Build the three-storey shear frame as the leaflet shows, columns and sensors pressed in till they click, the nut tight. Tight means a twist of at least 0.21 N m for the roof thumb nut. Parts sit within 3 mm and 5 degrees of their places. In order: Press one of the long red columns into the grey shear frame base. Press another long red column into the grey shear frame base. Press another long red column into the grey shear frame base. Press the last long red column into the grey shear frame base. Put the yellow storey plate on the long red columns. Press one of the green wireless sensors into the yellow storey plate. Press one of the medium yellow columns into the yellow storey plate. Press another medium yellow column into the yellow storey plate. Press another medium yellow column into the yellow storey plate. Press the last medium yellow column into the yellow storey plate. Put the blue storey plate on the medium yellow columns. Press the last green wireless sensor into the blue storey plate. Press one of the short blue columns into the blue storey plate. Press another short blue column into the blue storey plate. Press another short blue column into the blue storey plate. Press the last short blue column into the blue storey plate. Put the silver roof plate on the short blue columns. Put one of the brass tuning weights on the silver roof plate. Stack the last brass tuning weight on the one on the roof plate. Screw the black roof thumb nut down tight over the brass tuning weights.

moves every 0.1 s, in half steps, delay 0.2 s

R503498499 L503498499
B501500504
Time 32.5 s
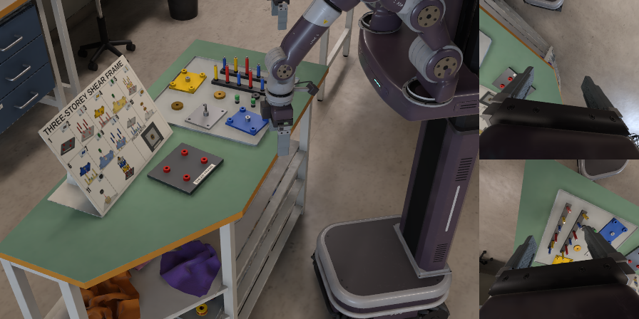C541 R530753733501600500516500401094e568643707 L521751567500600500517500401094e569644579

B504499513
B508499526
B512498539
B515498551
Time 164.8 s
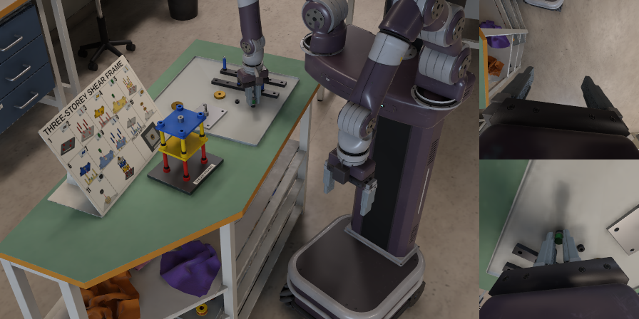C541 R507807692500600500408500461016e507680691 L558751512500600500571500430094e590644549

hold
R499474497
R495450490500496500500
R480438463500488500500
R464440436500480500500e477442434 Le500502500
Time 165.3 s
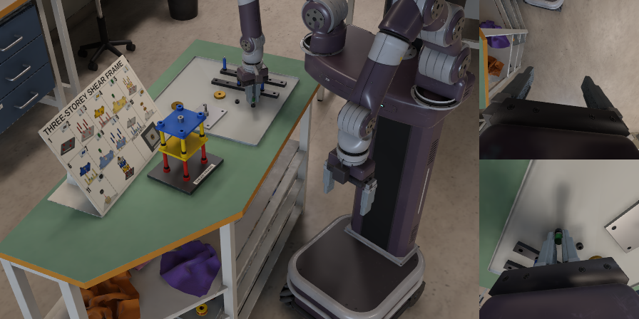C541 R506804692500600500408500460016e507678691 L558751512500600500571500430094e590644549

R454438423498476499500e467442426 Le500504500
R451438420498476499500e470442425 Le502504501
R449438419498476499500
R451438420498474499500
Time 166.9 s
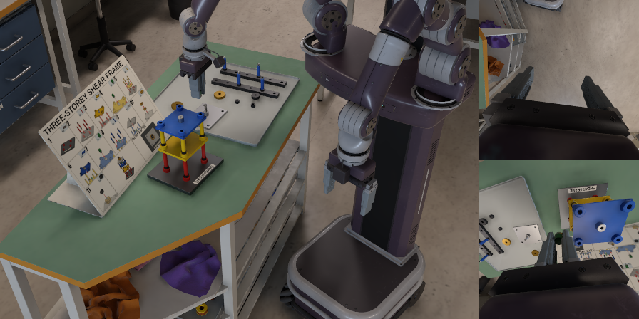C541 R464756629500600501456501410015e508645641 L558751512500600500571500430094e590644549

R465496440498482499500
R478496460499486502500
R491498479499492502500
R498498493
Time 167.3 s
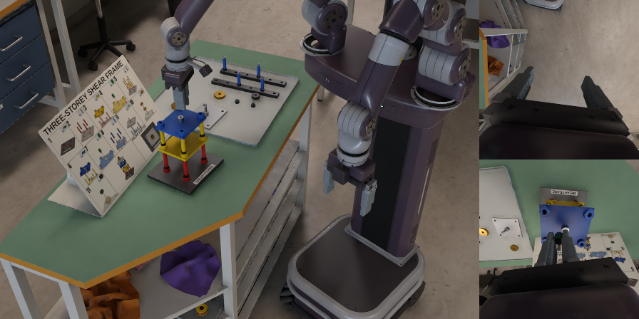C541 R455755614501600500471501404015e503650633 L558751512500600500571500430094e590644549

hold
hold
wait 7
R502510501
R501520498
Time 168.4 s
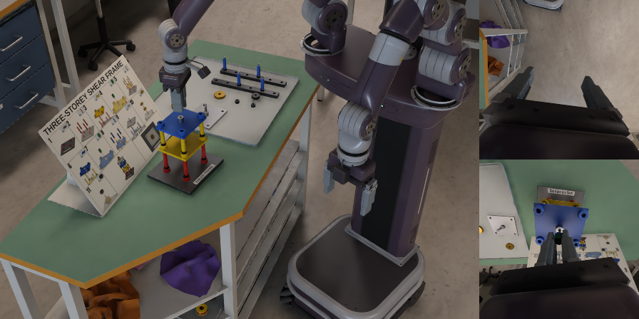C541 R454755612500600500473500404015e503652632 L558751512500600500571500430094e590644549

R501522498
R500516500
R502512501
R504512501
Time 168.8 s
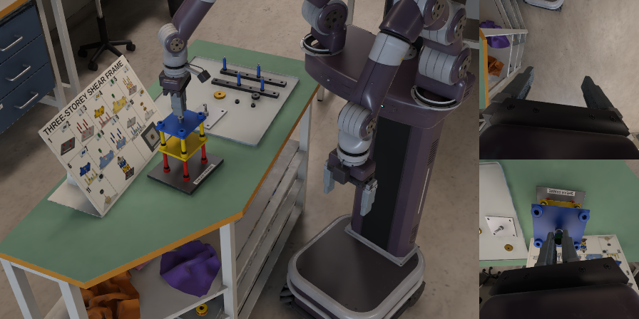C541 R453758612500600500473500404015e501654631 L558751512500600500571500430094e590644549

R504510501
hold
hold
hold
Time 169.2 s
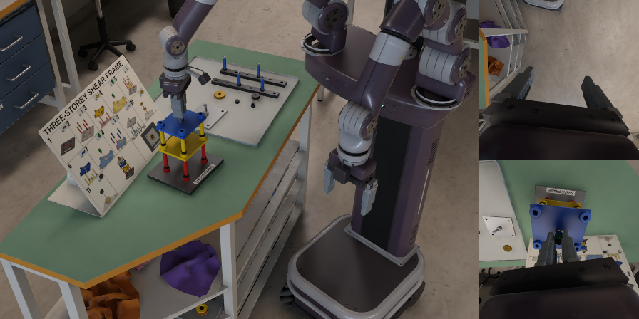C541 R453759612499600500473500404015e501654631 L558751512500600500571500430094e590644549

R504510501
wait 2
R504496501
R504482501
R504470501498500499500
R505470504
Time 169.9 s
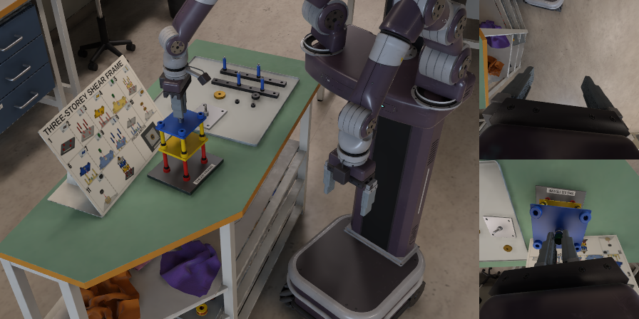C541 R453759612500600500473500404015e501654631 L558751512500600500571500430094e590644549

R505482504
hold
hold
hold
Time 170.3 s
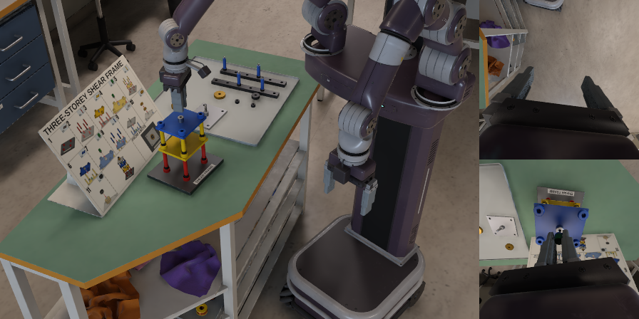C541 R454755612500600499473499404015e503651632 L558751512500600500571500430094e590644549

hold
hold
hold
hold
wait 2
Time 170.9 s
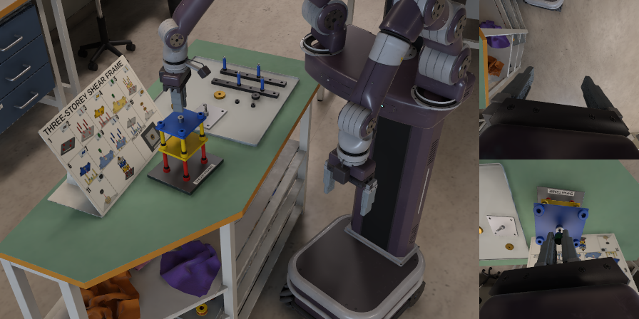C541 R454755612500600500473500404015e503651632 L558751512500600500571500430094e590644549

hold
R502508501
R500520500
R500522500
R500518500
R502514501
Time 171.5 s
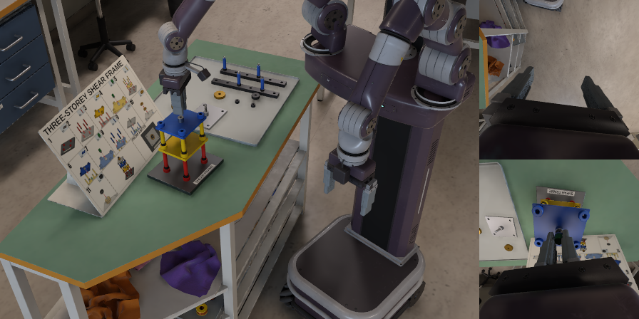C541 R454758612500600500473500404015e502653632 L558751512500600500571500430094e590644549

R502512501
R502508501
hold
hold
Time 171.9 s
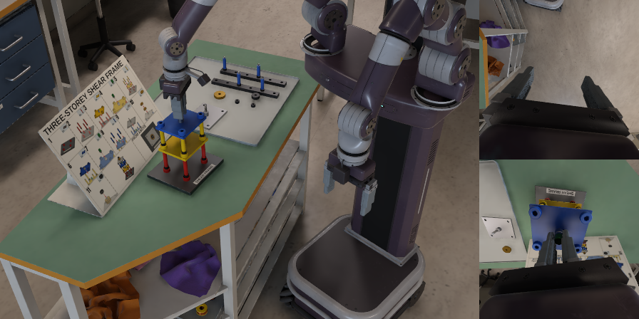C541 R453761612500600500473500404015e500655631 L558751512500600500571500430094e590644549

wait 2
R502510501
R502518501
R504520501
R502516501
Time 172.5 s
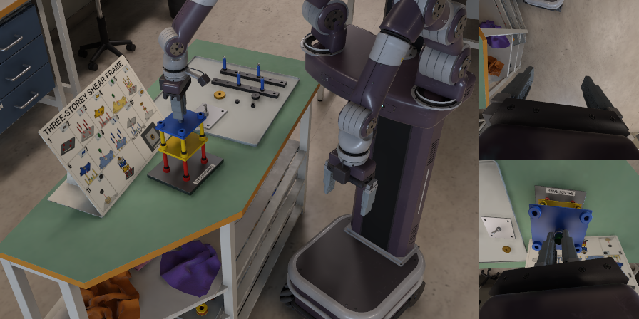C541 R453761612500600500473500404015e500655631 L558751512500600500571500430094e590644549

R502510501
R502502501
R502496501
R502490501
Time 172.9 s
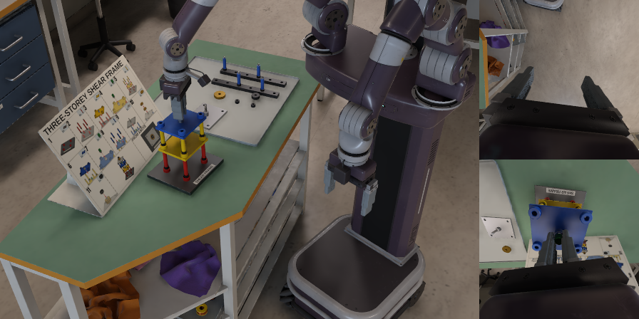C541 R453761612500600500473500404015e500656631 L558751512500600500571500430094e590644549

R504490501
hold
R504494501
hold
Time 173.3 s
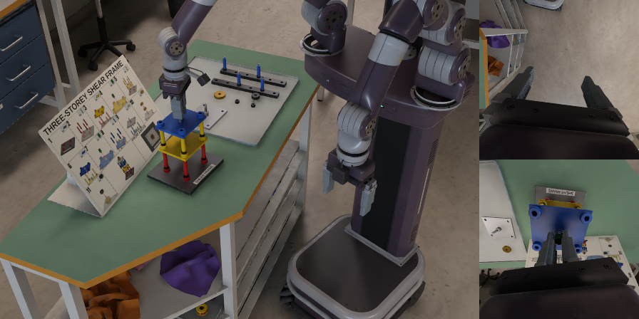C541 R453760612500600500473500404015e500655631 L558751512500600500571500430094e590644549

hold
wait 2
R502500501
R502504501500500500522
hold
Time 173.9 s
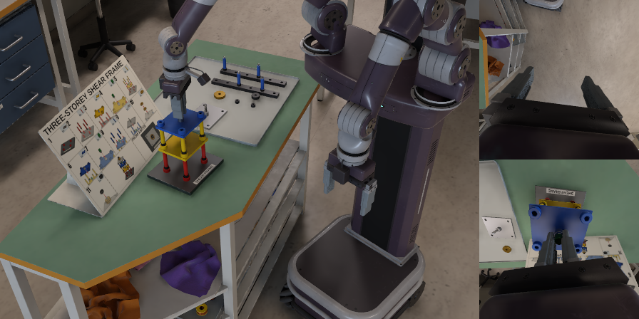C541 R453760612500600500473500404015e500655631 L558751512500600500571500430094e590644549

hold
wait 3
R504494501 L502494501
R504480501e499484497 L502480501e498484499
R502464501e499466497 L504464501e498466499
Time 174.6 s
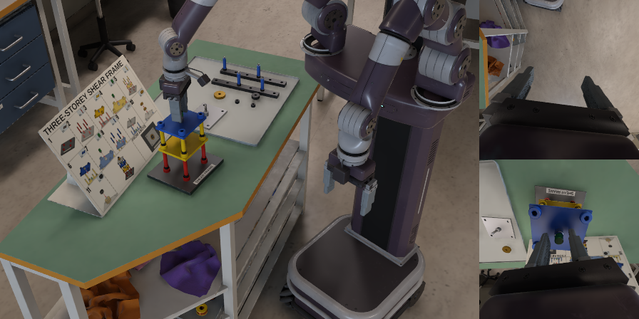C541 R453761612500600500473500404037e500655631 L558751512500600500571500430094e590644549

R502454501e497458497 L504454501e499456497
R502458501e497460497 L502458501e497460497
R502470501e497472497 L502470501e497472497
hold
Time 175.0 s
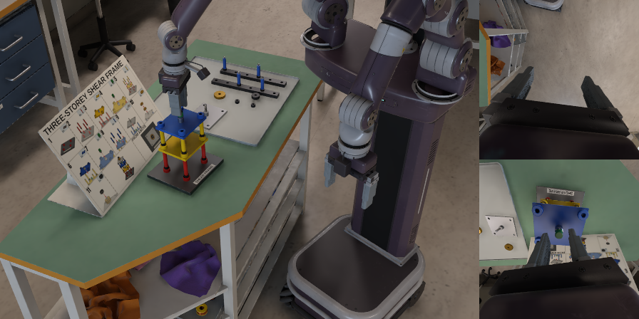C541 R453755612500600500473500404037e500649631 L558745512500600500571500430094e590637549

hold
hold
hold
hold
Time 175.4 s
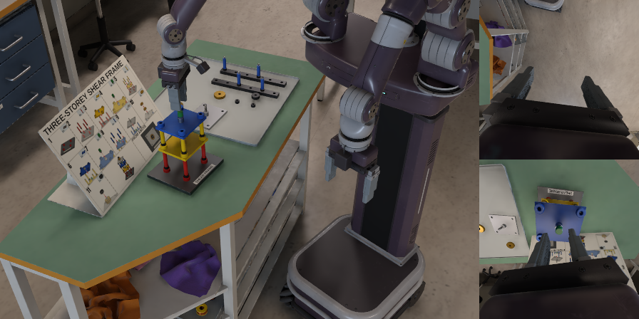C541 R453751612500600500473500404037e500645631 L558741512500600500571500430094e590634549

R509496521
R516498542502500501500
R526510569
R531520588
